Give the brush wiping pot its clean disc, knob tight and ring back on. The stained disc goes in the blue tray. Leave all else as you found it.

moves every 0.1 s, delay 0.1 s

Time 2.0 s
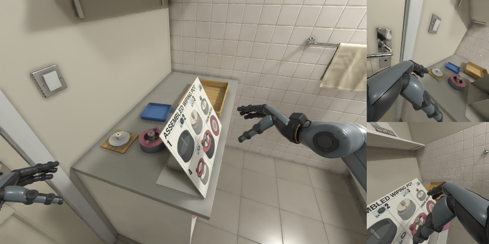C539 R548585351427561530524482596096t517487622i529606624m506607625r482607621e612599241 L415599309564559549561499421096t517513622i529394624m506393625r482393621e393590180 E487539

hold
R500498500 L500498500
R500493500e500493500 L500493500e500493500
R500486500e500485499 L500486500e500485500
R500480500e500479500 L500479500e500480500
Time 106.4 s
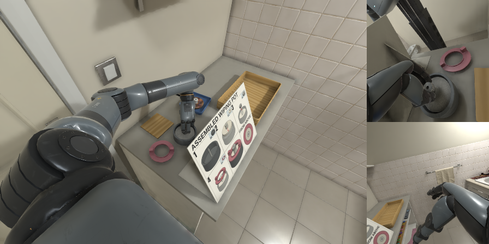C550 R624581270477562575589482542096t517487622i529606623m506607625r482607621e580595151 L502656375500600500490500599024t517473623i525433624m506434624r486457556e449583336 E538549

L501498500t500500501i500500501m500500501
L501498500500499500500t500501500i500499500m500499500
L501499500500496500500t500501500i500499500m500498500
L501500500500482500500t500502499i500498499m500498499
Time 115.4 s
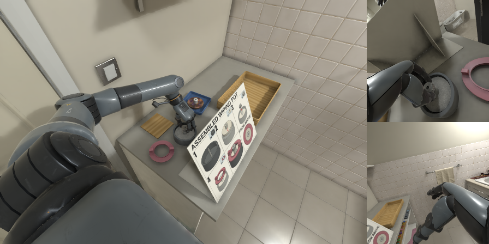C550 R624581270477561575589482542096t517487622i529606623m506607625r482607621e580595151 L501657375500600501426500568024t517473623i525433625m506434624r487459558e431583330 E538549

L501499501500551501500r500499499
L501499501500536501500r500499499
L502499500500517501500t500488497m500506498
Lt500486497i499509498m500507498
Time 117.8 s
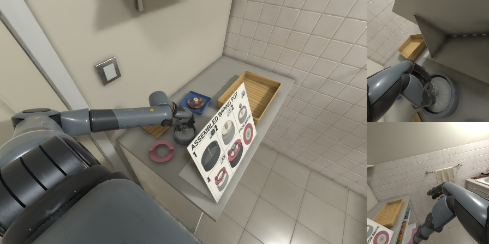C550 R624581270477561575589482542096t517487622i529606623m506607625r482607621e580595151 L501656375499600499418499442036t516479624i526427625m506427624r487460566e410582315 E538549

L500500501501451500500
L499500500501458500500
L500500500501477500500
hold
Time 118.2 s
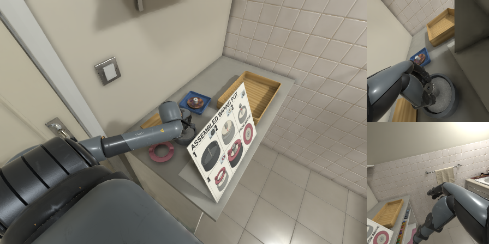C550 R624581270477562575589482542096t517487622i529606623m506607625r482607621e580595151 L501656375501600500467500406036t516479624i526427625m506427624r487460567e416602303 E538549

hold
hold
L500500499
Lt500498500i500503500m500502500
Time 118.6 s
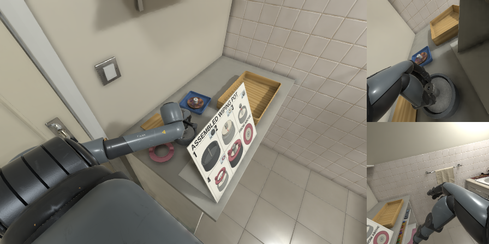C550 R624581270477562575589482542096t517487622i529606623m506607625r482607621e580595151 L501656375500600500469500405036t516479624i526427625m506427624r487460567e417603302 E538549

L500501499t500495500i499506500m500505500
L500502500t500495500
L500502500500501500500t500495500i500504500m500505500
L500501500500505500500t501496499i500503499m500501499
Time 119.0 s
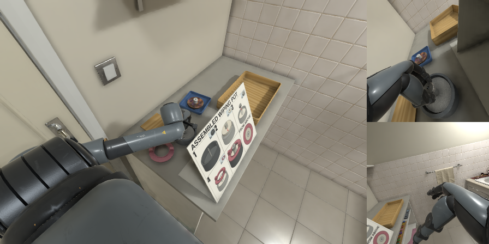C550 R624581270477561575589482542096t517487622i529606623m506607625r482607621e580595151 L501656375500600500469500405027t516476624i525432625m506432624r487460567e417603302 E538549

L500501500500522501500t502486496i499507498m500505498r500500497
L500501500500541501500t502479494i499511497m500508497
L500500500500547500500t502479494r500500497
L500500501499546499500t502478493i499512497m500509497r500500497
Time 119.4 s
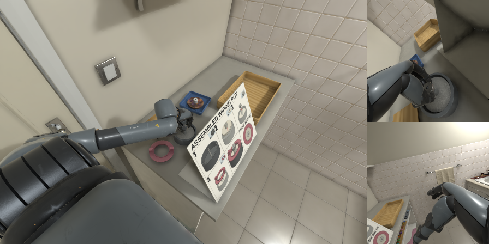C550 R624581270477561575589482542096t517487622i529606623m506607625r482607621e580595151 L501657375499600500433499425023t517473623i525433624m506433624r487460564e412596306 E538549

L500500501499543500500t503477492i499513496m500510496r500500497
L499500502500539500500i499512496r500500497
L499500503500537500500t503479493i499511497m500509497r500500497e514485520
L499500503500540500500t502480494m500508497
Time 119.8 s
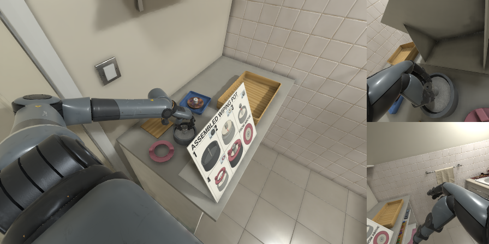C550 R624581270477561575589482542096t517487622i529606623m506607625r482607621e580595151 L501657375499600500401499484023t517472623i525433624m506434623r487460560e413575322 E538549

L500500502500546500500t501482494i499511497r500499497
L501500502499549500500t501483495i499510497m500507498
L502500502499552500500
L502499501499544500500t501484495r500499499
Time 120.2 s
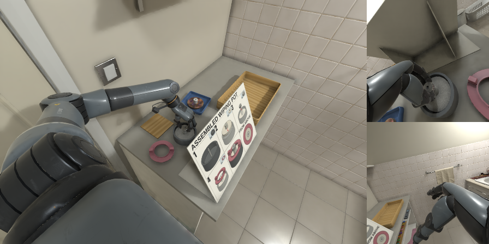C550 R624581270477561575589482542096t517487622i529606623m506607625r482607621e580595151 L501657375500600500415500553023t517472623i525433624m506433624r487459557e427581329 E538549

L502499501500523500500
hold
hold
Lt500482494r500499500
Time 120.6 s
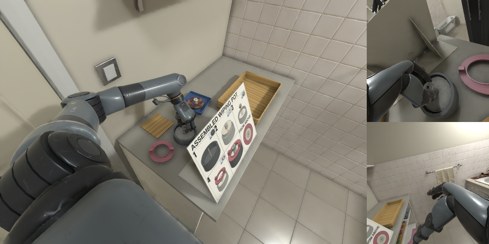C550 R624581270477561575589482542096t517487622i529606623m506607625r482607621e580595151 L501657375500600500427500569023t518473623i525433624m506433624r486458557e432582331 E538549

Lt500490498i500506499m500504499
Lt500499500i500501500m500501500r500501500
Lt500501500i500499500m500499500r500501500
L501499501500498500500t500501500i500498500m500498500
L501499501500487500500t500501500i500498500m500498500
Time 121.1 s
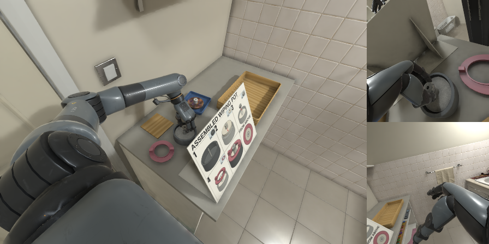C550 R624581270477561575589482542096t517487622i529606623m506607625r482607621e580595151 L502657375500600500427500569026t518475623i525432625m506433624r487458557e432582331 E538549

L500500500500468500500t500502500i500498500m500497500
L498500499500454500500t500503500i500497500m500497500e462487483
L498499498500451500500i500498500
L499499499500453499500r500500502
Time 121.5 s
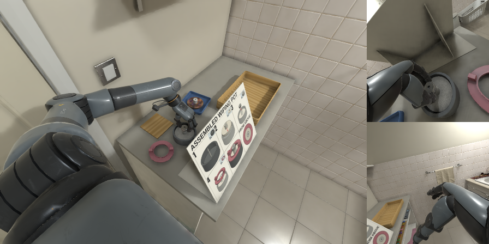C550 R624581270477562575589482542096t517487622i529606623m506607625r482607621e580595151 L501657375499600500406499534031t518477623i526429625m506430624r487458557e422580326 E538549

L500500499500458499500m500499500r500501505
L501501498500461499500t499501500m500499500r500502506e482505481
L502500498500461499500i500499500r500501506
L501500498501460499500r500501505e492538470
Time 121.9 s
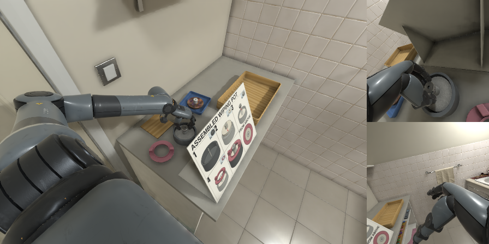C550 R624581270477561575589482542096t517487622i529606623m506607625r482607621e580595151 L501657375499600499407499463034t517479623i526428625m506428624r487460562e410579317 E538549

L500499499501458500500m500499500
L499500500501454500500r500500502
L500500501501450500500
L500501500501464500500
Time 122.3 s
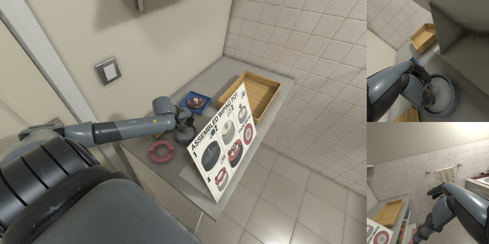C550 R624581270477562575589482542096t517487622i529606623m506607625r482607621e580595151 L501656375500600499448499415036t517479623i526427625m506427624r487460566e415599305 E538549

L500500500501484501500
L499500500501496501500
hold
hold
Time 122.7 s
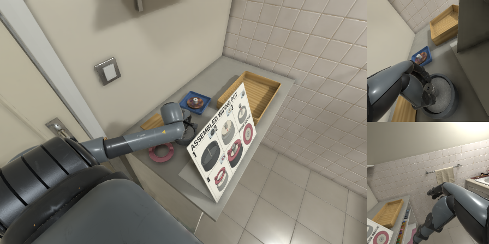C550 R624581270477562575589482542096t517487622i529606623m506607625r482607621e580595151 L501656375500600500469500405036t517479623i526427625m506427624r487460566e417603302 E538549

L500501500t500499500i500502500m500501500
L500502500t500496500i500505500m500504500
L500502500500502500500i500505500
L500501500500507500500t500496500i499505500m500504500
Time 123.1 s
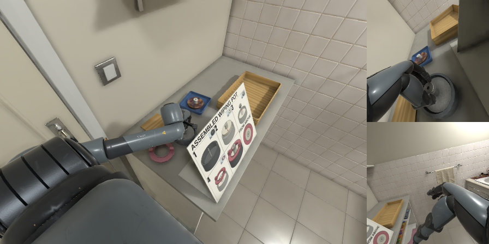C550 R624581270477561575589482542096t517487622i529606623m506607625r482607621e580595151 L501656375500600500469500405033t517478623i526429625m506428624r487460566e417603302 E538549

L499500500500521500500t500497500i500504500m500504500
L500500500500537500500t500501500i500501499m500501500
L500501500500545500500t501489497i499507498m500504498r500500499
L500501500499545500500t502475492i499513496m500511496r500500497
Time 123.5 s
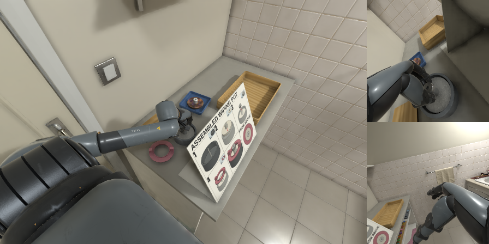C550 R624581270477561575589482542096t517487622i529606623m506607625r482607621e580595151 L501657375499600500435500424027t517476623i525432625m506432624r487460566e411590310 E538549

L499500500499541500500t504463485i498519494m500517493
L498500502500538500500r500500497
L498500502500537500500t505464485i498519494r500500497
L499500503500537500500t505466486r500500497
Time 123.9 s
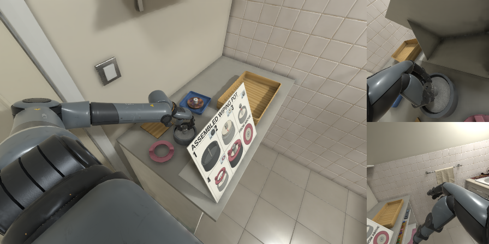C550 R624581270477561575589482542096t517487622i529606623m506607625r482607621e580595151 L501657375499600500403499474022t516472623i525434624m506433623r487460563e413574322 E538549

L500500503500539500500t504469488i499518494m500515494r500500497
L501500503500542500500t504473490i499515495m500513495r500500497
L501500502500543500500t503476492i499513496m500511496
L501500502499534500500t502479494i499512497m500509497r500499498
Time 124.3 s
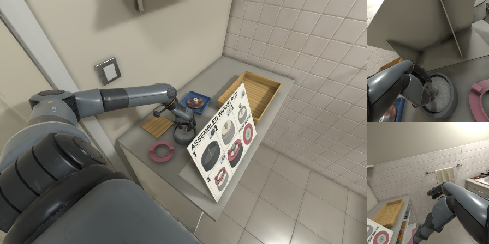C550 R624581270477561575589482542096t517487622i529606623m506607625r482607621e580595151 L501657375500600501403499525023t517473623i525434624m506433623r487460559e420577326 E538549

L501500502499525500500t501481494i499512497
L501500501500520501500t501482495i499511497m500508498r500499499
L501501501501517501500t500483495r500499499
L501501501500511500500t500482495m500508497r500499499
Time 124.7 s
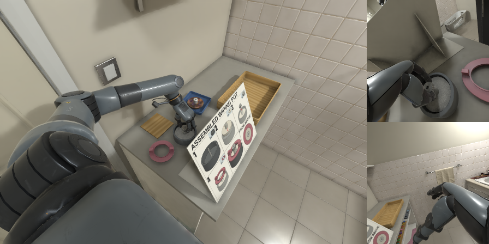C550 R624581270477561575589482542096t517487622i529606623m506607625r482607621e580595151 L501657375500600500421500562023t518473623i525433625m506433624r487459558e429581330 E538549

Lt500480494i499512497m500508497r500499499
hold
hold
L501501501500512500500
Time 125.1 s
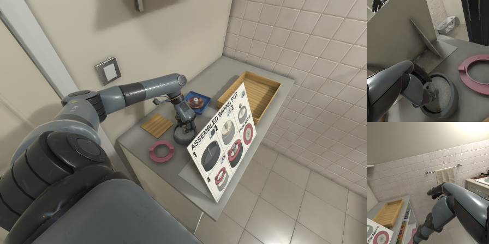C550 R624581270477561575589482542096t517487622i529606623m506607625r482607621e580595151 L501657375500600500427500569023t518473623i525433625m506433624r486457556e432582331 E538549

L501501501500524501500
L501502501501528501500
L502502501501528500500
L501502500500526500500t497480494i499513496
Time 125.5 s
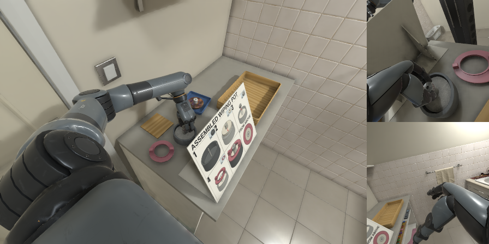C550 R624581270477561575589482542096t517487622i529606623m506607625r482607621e580595151 L501657375500600500448500585023t520473623i525433625m506434624r486457556e439583334 E538549

L501502500500521501500
L501501500500512501500
hold
hold
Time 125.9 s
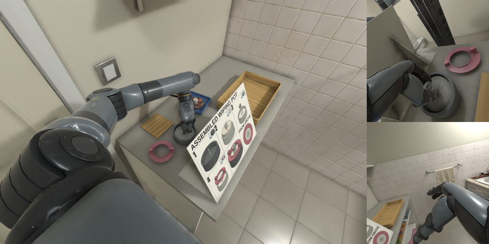C550 R624581270477561575589482542096t517487622i529606623m506607625r482607621e580595151 L502657375500600500474500597023t519473623i525432625m506435623r486457556e446583336 E538549

Lt497485496i499511498m500504499
L500500499t499495499i500504500m500502500
Lt500501500i500499500m500499500
L500498500500501500500t500501500m500499500
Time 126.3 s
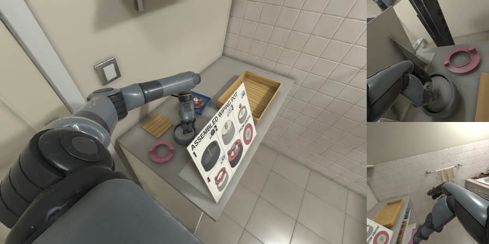C550 R624581270477561575589482542096t517487622i529606623m506607625r482607621e580595151 L502657375500600500474500597025t519475623i525432625m506435624r486457556e446583336 E538549

L500493500t500501500i500498500m500498500
L499487499500501500500t500501500i500497500m500498500
L495479493500502501500t499505500i501494500m500494500r500501502
L489475484499504502500t498507500i501494500m500492501r500501505e477486499
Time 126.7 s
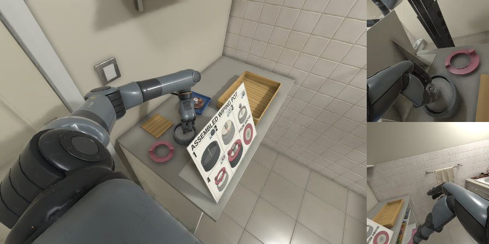C550 R624581270477562575589482542096t517487622i529606624m506607625r482607621e580595151 L501653374500600500476500597029t519476623i526429625m506432624r486457556e445582336 E538549

L480482471499507504500r500501505e469485495
L472494460499510505500r500501506
L470505457498510505500t499501500i500500499m500498500r500501505
L473513462498509505500r500501504
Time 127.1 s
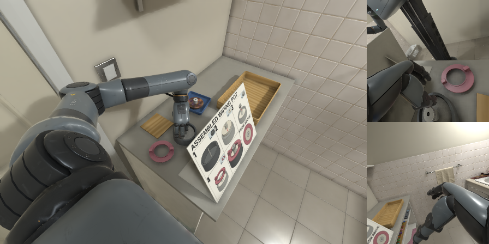C550 R624581270477561575589482542096t517487622i529606623m506607625r482607621e580595151 L492648361494600500487499599041t518482624i526424625m506425625r487459563e432576334 E538549

L483522476499506503500
L494526491r500500501
L500520499499501501500r500500501
L501510501
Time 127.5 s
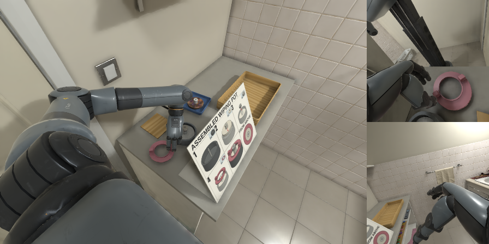C550 R624581270477561575589482542096t517487622i529606623m506607625r482607621e580595151 L486657353490600500494500600042t517483624i526424624m506424625r487460566e426577330 E538549

L500503500
L499501499
hold
hold
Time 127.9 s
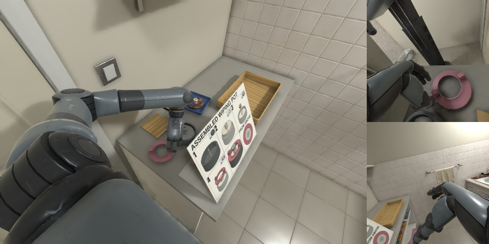C550 R624581270477561575589482542096t517487622i529606623m506607625r482607621e580595151 L486658353490599500495500600042t517483624i526424624m506424625r487460567e428579330 E538549

hold
L501507500500499500500t500497500i500502500m500503500
L501515500500499499500t500495500i500504500m500505500
L501518499t500495500m500505500
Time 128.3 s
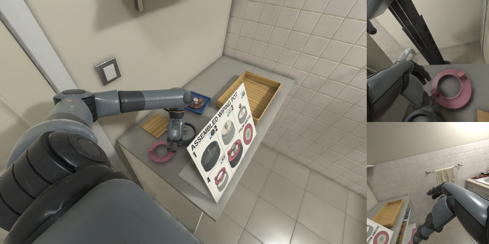C550 R624581270477561575589482542096t517487622i529606623m506607625r482607621e580595151 L486660353490599499494500600039t517481624i526425624m506425625r487460567e428580330 E538549

L500516500t500496500i500504500m500505500
L500513500t500496500i500504500m500504500
L500510500t500496500m500503500
L500506500t500497499i500501500
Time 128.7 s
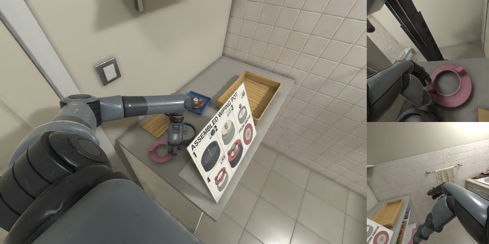C550 R624581270477562575589482542096t517487622i529606623m506607625r482607621e580595151 L486667353490600499494500600029t517476624i526431624m506431625r487460567e430583329 E538549

L500502500t501486497i500506499m500507498r500500498
Lt500498500i500500501m500501500r500499500
Lt501491498i500504499m500505498r500500498
Lt499504502i500500501m500501501r500500501
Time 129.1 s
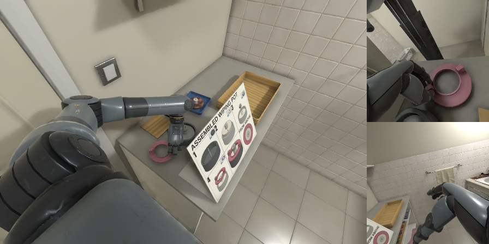C550 R624581270477561575589482542096t517487622i529606623m506607625r482607621e580595151 L486668353490600499494500600018t517468622i525433625m506435624r487459566e430584329 E538549

Lt499500501i500504500m500503501
Lt499500501m500503501
Lt500496500i500505500m500505500
Lt500496500i500505500
Lt500501500i500502500m500501500
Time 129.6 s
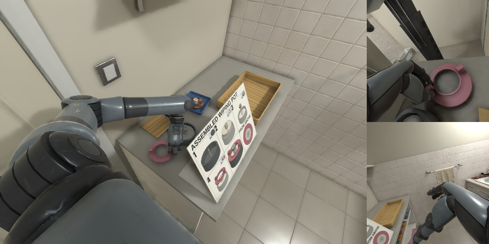C550 R624581270477561575589482542096t517487622i529606623m506607625r482607621e580595151 L486668353490600499494500600012t517467624i525438625m506440625r487460567e430584329 E538549

Lt501487496i500505498m500506497r500500499
Lt503474489i499511495m500512494r500500497
Lt504470487i499513495m500514493
L500499500t504473488r500500497
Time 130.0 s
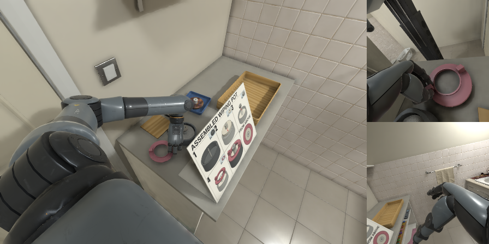C550 R624581270477561575589482542096t517487622i529606623m506607625r482607621e580595151 L486668353490600499494500600008t517465623i525440624m506441624r487460565e430584329 E538549

L500497500t504472488i499514495m500515493r500500497
L500491500t504473488m500514493r500500497
L500484500t504475489i499513495r500500497
L500473500t503477490i499512495m500513494r500500497
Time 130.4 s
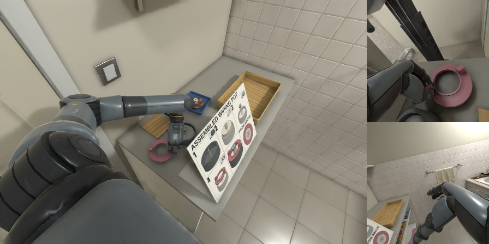C550 R624581270477562575589482542096t517487622i529606623m506607625r482607621e580595151 L486664353491600499494500600007t517464623i525440624m506441624r487460560e429582329 E538549

L500463500500499500500t503478492i499511496m500512495e490479504
L502456503499496500500t503479492m500511495r500499498
L506454509499492501500t503480492
L513469520500483501500t503481493i499510497r500499499
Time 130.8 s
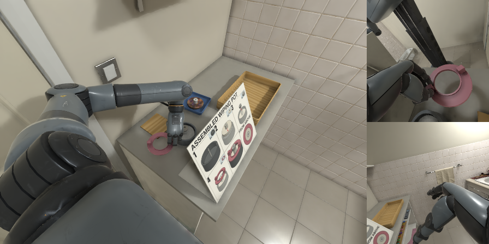C550 R624581270477561575589482542096t517487622i529606623m506607625r482607621e580596151 L487649354491600499490500599008t517464623i525440624m506441624r487459558e426575331 E538549

L520487531500473500500m500510495r500499499
L524498537499468500500t502482493r500499499
L525500538499467500500i499510496r500499499
L524500538500467500500
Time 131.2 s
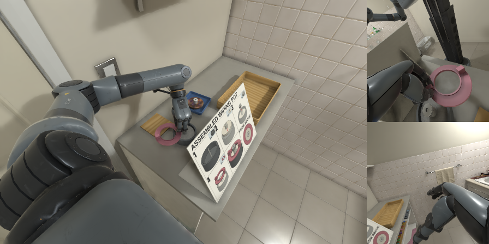C550 R624581270477562575589482542096t517487622i529606623m506607625r482607621e580595151 L496643366491599495452501588008t517465623i525440625m506441624r486458557e429575333 E538549

L523501537501467500500
L523506535501468500500t502480493e515504505
L521512532501471500500t503479492m500511495
L513520521501482500500
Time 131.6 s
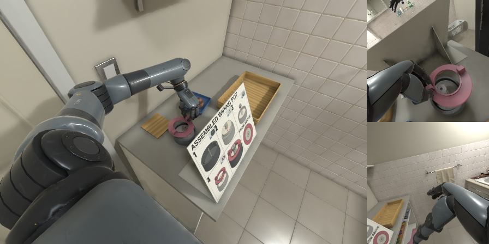C550 R624581270477561575589482542096t517487622i529606623m506607625r482607621e580595151 L506644382494599491417500556008t517465623i525440624m506441624r486457556e437577335 E538549

L505524508501493500500
L500519501
L499510500
hold
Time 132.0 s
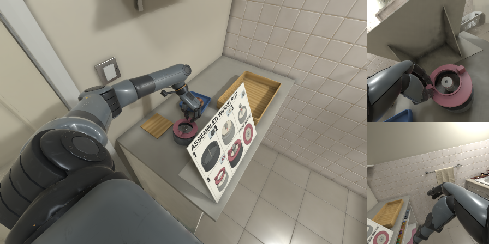C550 R624581270477562575589482542096t517487622i529606623m506607625r482607621e580595151 L508653385495599491411500547008t517465623i525440624m506441624r486457556e442581335 E538549

hold
hold
L500500500
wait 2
L500501500501500499500
L499502501501500498500
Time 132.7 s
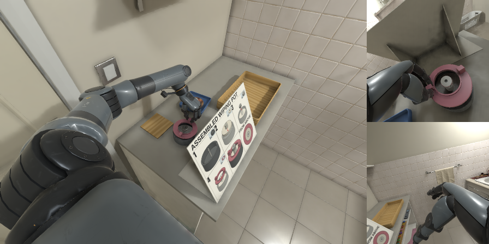C550 R624581270477562575589482542096t517487622i529606623m506607625r482607621e580595151 L508653385495599491412500547008t517465623i525440624m506441624r486457556e442581335 E538549

L498503501502500497500
L499503501502500497500
L499504501501500498500
L499505501
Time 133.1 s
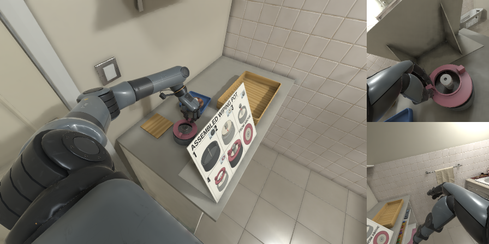C550 R624581270477561575589482542096t517487622i529606623m506607625r482607621e580595151 L508654386499600494412502547008t517465623i525440624m506441624r486457556e441582334 E538549

L499504499
L499502497
L499502498
L499503500499500501500
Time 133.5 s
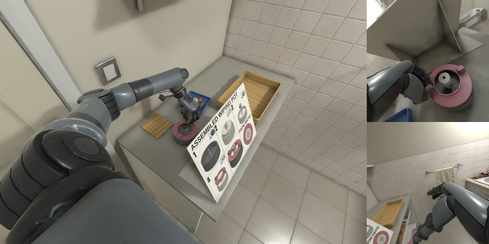C550 R624581270477562575589482542096t517487622i529606623m506607625r482607621e580595151 L507656386499600494412502547008t517465623i525440624m506441624r486457556e440583334 E538549

L500504500497500501500
L501504501497500501500
L501504501497500502500
L501504501498500502500
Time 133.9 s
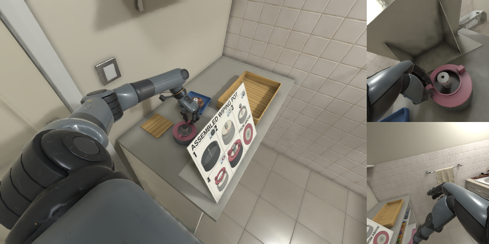C550 R624581270477562575589482542096t517487622i529606623m506607625r482607621e580595151 L507658386498600491412503547008t517465623i525440624m506441624r486457556e443583334 E538549

L501503501498500501500
hold
hold
hold
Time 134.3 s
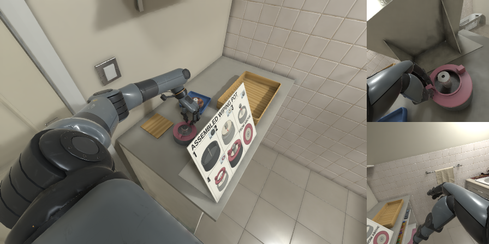C550 R624581270477561575589482542096t517487622i529606623m506607625r482607621e580595151 L508659386497599488411503546008t517465623i525440624m506441624r486457556e447584335 E538549

L500501500t501489497i500505499m500506498
Lt499500500i500501500m500501500
Lt500501500i500499500m500499500
L499499501t500501500i500498500m500498500
L499495501t500501500i500498500m500498500
L500488500t500502500i500497500m500497500
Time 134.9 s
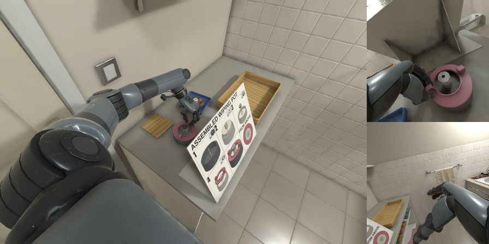C550 R624581270477561575589482542096t517487622i529606623m506607625r482607621e580595151 L507658386496599488411503546012t517467623i525438625m506439625r486457556e446583335 E538549

L500477498t500509500i501492500m500491500r500501504
L497468495502501499500t500514500i501486500m500486500r500501505e477485500
L490468483507503496500t500518500i502483500m500483500r500501505e455481491
L482473469512506492500t500519500i502482500m500483500r500501505e439477481
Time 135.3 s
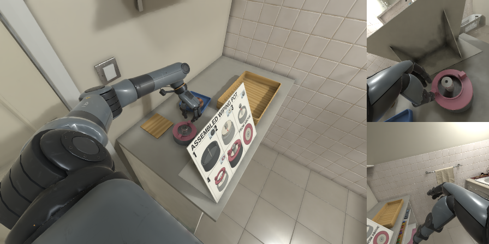C550 R624581270477561575589482542096t517487622i529606623m506607625r482607621e580595151 L506647385498600491412502548034t516478623i526427625m506428625r487458560e434578334 E538549

L476479458515508490500t500516500i501486500m500485500r500501505
L473484452517509488500i501492500r500501504
L473488451518509488500
Re500500499 L475489453517509488500e465427471
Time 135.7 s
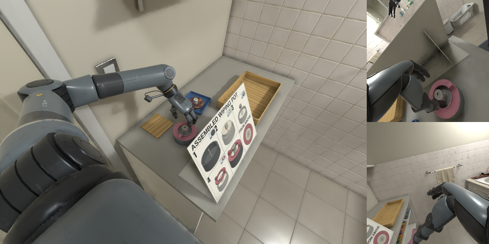C550 R624581270477561575589482542096t517487622i529606623m506607625r482607621e580596151 L498640370510599511417502556067t516495624i527411625m506411625r487460566e414567324 E538549

L480491461513508490500e487423482
L485494471510506493500e509429493
L491498482507504496500e517449500
L496499492503502498500
